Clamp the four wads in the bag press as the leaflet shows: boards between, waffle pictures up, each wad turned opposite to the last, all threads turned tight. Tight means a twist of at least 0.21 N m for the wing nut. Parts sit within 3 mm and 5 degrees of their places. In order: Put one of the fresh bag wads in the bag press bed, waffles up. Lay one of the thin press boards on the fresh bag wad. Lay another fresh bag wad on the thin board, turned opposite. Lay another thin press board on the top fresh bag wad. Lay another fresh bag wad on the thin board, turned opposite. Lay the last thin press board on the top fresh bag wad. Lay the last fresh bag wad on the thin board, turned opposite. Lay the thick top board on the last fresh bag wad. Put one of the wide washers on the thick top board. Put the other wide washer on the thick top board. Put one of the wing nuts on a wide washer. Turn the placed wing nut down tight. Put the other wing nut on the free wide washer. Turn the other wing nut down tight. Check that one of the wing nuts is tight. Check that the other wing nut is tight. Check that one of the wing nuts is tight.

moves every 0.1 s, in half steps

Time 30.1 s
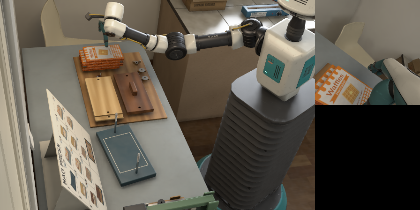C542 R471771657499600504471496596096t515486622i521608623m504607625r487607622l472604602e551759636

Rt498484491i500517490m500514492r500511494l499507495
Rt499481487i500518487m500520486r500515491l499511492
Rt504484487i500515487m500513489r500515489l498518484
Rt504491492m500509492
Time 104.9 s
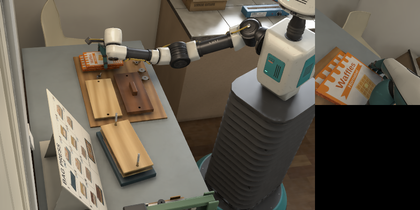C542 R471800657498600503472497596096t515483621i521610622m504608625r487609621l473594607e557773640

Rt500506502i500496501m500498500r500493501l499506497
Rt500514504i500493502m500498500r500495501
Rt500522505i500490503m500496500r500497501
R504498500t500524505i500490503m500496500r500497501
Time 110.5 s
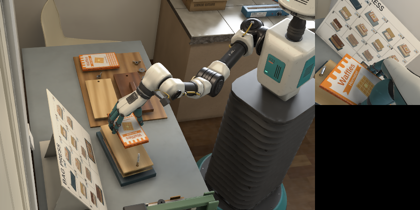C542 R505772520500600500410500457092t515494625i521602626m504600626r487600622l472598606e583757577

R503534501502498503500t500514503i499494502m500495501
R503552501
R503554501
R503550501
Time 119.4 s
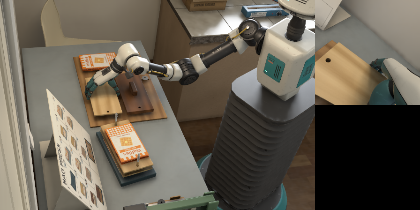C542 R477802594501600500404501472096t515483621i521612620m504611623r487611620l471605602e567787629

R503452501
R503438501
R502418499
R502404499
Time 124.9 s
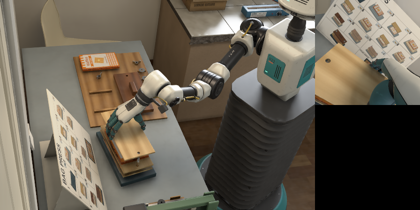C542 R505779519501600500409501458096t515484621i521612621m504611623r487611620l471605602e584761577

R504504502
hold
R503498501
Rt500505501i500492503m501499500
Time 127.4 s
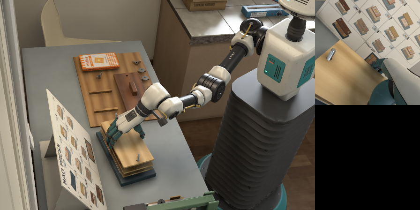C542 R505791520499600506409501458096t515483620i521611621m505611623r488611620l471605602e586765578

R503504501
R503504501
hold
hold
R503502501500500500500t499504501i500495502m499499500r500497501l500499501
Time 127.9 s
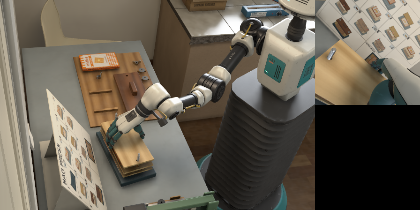C542 R505791520499600505409501458096t515483620i521612621m505611623r488611620l471605602e586765578

Rt500501500i500498501r500499500l500500501
Rt500499499i500501499m500501499r500501499l500501499
Rt500497498i500503498m501504498r500503498l500504497
Ri500503498r500504498
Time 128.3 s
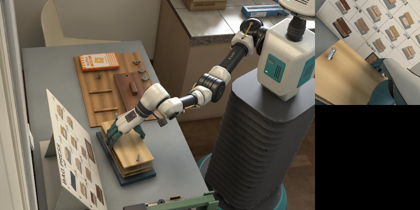C542 R505792520499600505409501458096t515481619i521614619m505613621r487612618l472604603e586766578

Rt500498499
Rt500498499i500499500m500502499r500503498l500505496
Ri500500501m499501499
Ri500501500m499501499l500505496
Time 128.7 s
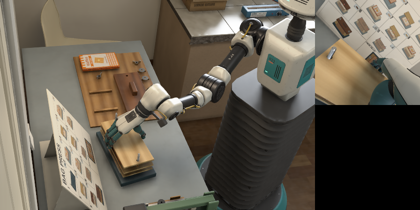C542 R505792520499600505409501458096t515479618i521615619m505616620r487616616l473606601e586766578

Rt500499500
hold
hold
R506496501
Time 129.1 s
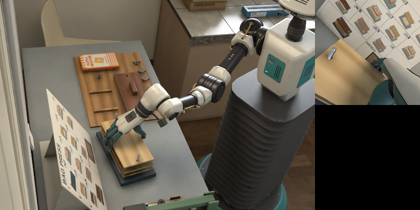C542 R505792520499600505409501458096t515478618i521616618m504616619r487617616l473608600e586766578

R508496502
R508496502
R508496502
hold
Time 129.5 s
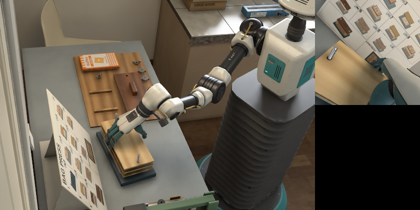C542 R506792520499600505409501458096t515478618i521616618m504616619r487617616l473608600e587767578

R506498501
R506498501
hold
R506496501
hold
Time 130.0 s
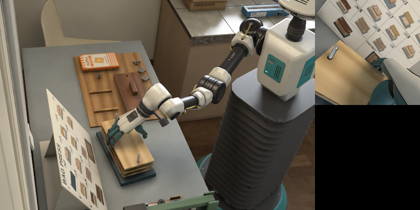C542 R507792520499600505409501458096t515478618i521617618m504617619r487617616l473608600e587768578

Ri500498501
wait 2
R500496500i500497501
R497496499
R497496499
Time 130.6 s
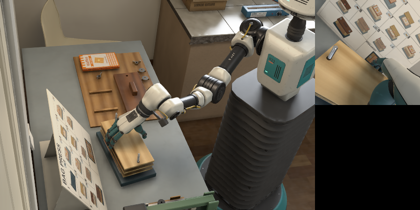C542 R506792520499600505409501458096t515478618i521615618m504616619r487617616l473608600e587767578

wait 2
Ri500501500
hold
R503486501
R504468500
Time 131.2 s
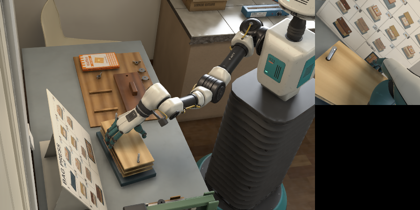C542 R506791520499600505409501458096t515478618i521616619m504616619r487617616l473608600e586766578

R503446498
R503428498
R503420501
R503424501
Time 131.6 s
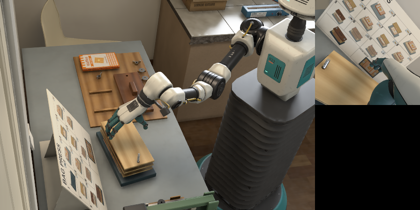C542 R506777520499600505409501458096t515478618i521616619m504616619r487617616l473608600e585760576

R503434501
R503446501
R503462501
R503480501
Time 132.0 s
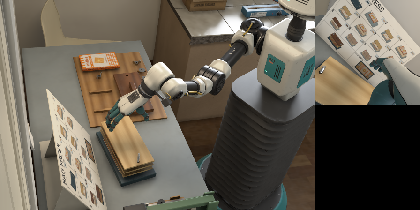C542 R506768520499600505409501458096t515478618i521616619m504616619r487617616l473608600e583754575

hold
hold
hold
B500497500
B500488500
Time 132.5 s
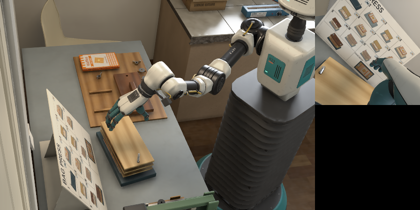C542 R506768520499600505409501458096t515478618i521616619m504616619r487617616l473608600e583753575

B500476500
B501464500
B501454500
B501448499
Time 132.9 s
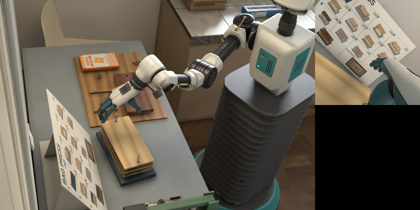C542 R496768531499600506409501458096t515478618i521616619m504616619r487617616l473608600e573753586

B501445499
B501445500
R506496499 B500449500
B500456500
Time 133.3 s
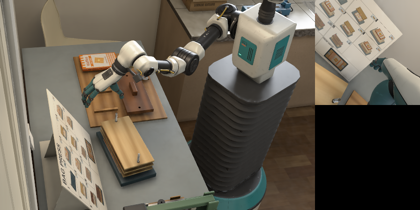C542 R479768549499600505409501458096t515478618i521616619m504616619r487617616l473608600e557753604

B500466500
B500477500
hold
hold
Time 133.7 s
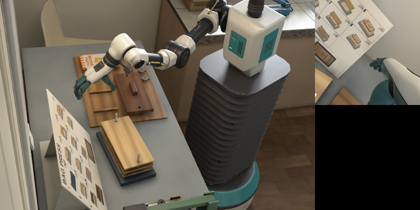C542 R473768557499600505409501458096t515478618i521616619m504616619r487617616l473608600e551753612

hold
hold
hold
hold
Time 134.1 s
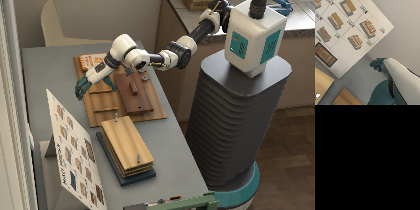C542 R473768556499600505409501458096t515478618i521616619m504616619r487617616l473608600e551753612

hold
hold
hold
R503500520500492500500
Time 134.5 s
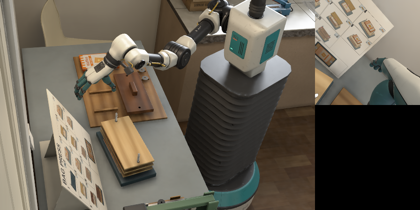C542 R473768557499600505409501458096t515478618i521616619m504616619r487617616l473608600e551753612

R502504541500484500500
R502508564499476498500
R502508576497470499500
R503512588497464499500
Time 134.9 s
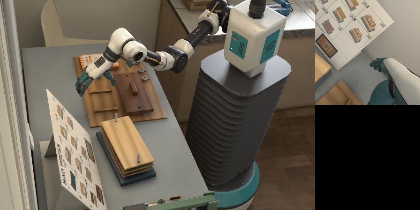C542 R473770568498600504417501445096t515478618i521616619m504616619r487617616l473608600e548764618

R503514592499462498500
R502514595499460498500
R502512595499460498500
R502512598499460498500
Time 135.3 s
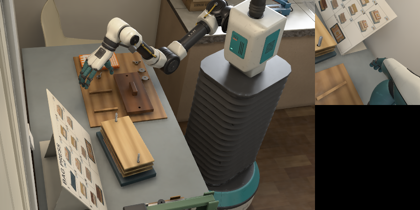C542 R473774586498600502434500424096t515478618i521616619m504616619r487617616l473608600e542776632

R502512598499460498500
R502514598499460498500
R502514598498462497500
R502514598498462497500
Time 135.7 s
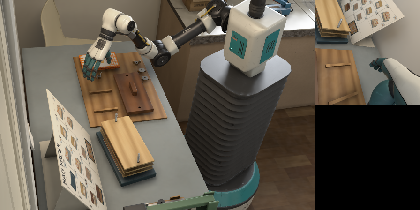C542 R472777606497600501458500409096t515478618i521616619m504616619r487617616l473608600e534782654

R502512598496462498500
R502512598496460498500
R500512599498460497500
R501512596498462497500
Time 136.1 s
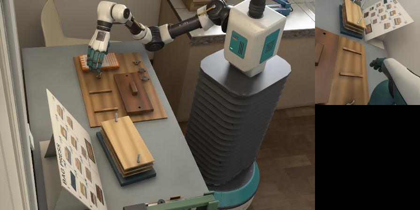C542 R472781625498600499484499401096t515478618i521616619m504616619r487617616l473608600e529780682

R501514596496462498500
R501514596496462498500
R501514596497462499500
R501514584499466498500
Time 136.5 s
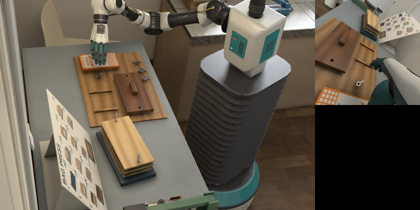C542 R472784645499600497511497401096t515478618i521616619m504616619r487617616l473608600e529772703

R501514570499472498500
R501520551499480498500
R502524537500486500500
R504518521500492500500
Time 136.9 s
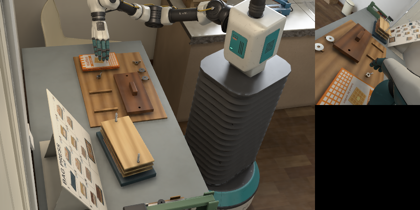C542 R471789656500600496527496404096t515478618i521616619m504616619r487617616l473608600e530768709

hold
hold
hold
R487508501
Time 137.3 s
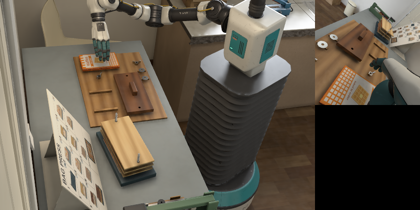C542 R471790657501600496528496404096t515478618i521616619m504616619r487617616l473608600e530768710

R474522504
R475538501
R488542500500498500500
R497540499
